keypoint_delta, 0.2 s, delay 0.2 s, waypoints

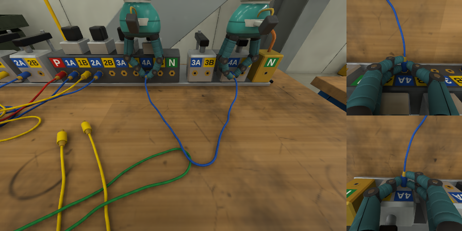R 170 150 345, 0 100 -2, -100 0 -9, 7, tips 0 -13 145, 12 10 146, -12 11 146. L -75 148 342, -1 100 -3, -100 -1 3, 5, tips 0 13 144, 12 -9 146, -12 -11 146. Base. Head 0 43. Camera 204, 0 68 74, 100 0 0

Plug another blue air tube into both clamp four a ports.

R500503504493500499507500500t500527485i500479489m500479490 L500501503505501501495501501t500484492i500510495m500512495 B501500500 E500500
